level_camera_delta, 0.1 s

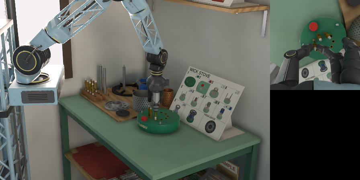R 112 787 1902, 0 100 6, 2 -6 100, 5, tips 0 -16 175, 30 95 177, 0 13 177, -30 95 176. Base. Camera 1717, 0 34 94, 100 -1 0

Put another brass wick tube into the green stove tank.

R500515499500500500495t500503499i500500500m500494498r500500500 B500500500
